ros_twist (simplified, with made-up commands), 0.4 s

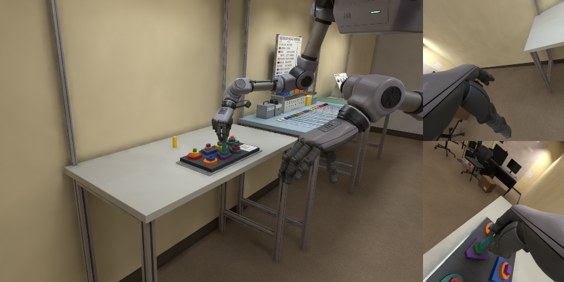R 444 -290 961, 3 7 -100, 73 67 7, 7, tips 14 33 124, 21 58 126, 5 53 125, -12 43 56, -28 40 51. L 493 357 1074, 12 3 -99, -98 18 -11, 96, tips 15 12 123, 26 -105 124, 5 -106 125, -16 -106 122, -40 -102 103. Base. Camera 885 846 1340, -30 -90 -31, -95 31 2

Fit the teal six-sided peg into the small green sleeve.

right_twist: {linear: {x: 0.000, y: 0.000, z: -0.024}, angular: {x: 0.00, y: 0.00, z: 0.00}}
right_gripper: {position: 0.000}
right_thumb: {thumb_x: 0.000, thumb_y: 0.000, thumb_z: 0.000}
right_index: {index_x: 0.000, index_y: 0.000, index_z: 0.000}
right_middle: {middle_x: 0.000, middle_y: 0.000, middle_z: 0.000}
right_ring: {ring_x: 0.000, ring_y: 0.000, ring_z: 0.000}
right_little: {little_x: 0.000, little_y: 0.000, little_z: 0.000}
left_twist: {linear: {x: 0.000, y: 0.000, z: 0.000}, angular: {x: 0.00, y: 0.00, z: 0.00}}
left_gripper: {position: 0.096}
left_thumb: {thumb_x: 0.000, thumb_y: 0.000, thumb_z: 0.000}
left_index: {index_x: 0.000, index_y: 0.000, index_z: 0.000}
left_middle: {middle_x: 0.000, middle_y: 0.000, middle_z: 0.000}
left_ring: {ring_x: 0.000, ring_y: 0.000, ring_z: 0.000}
left_little: {little_x: 0.000, little_y: 0.000, little_z: 0.000}
cmd_vel: {linear: {x: 0.000, y: 0.000}, angular: {z: 0.000}}
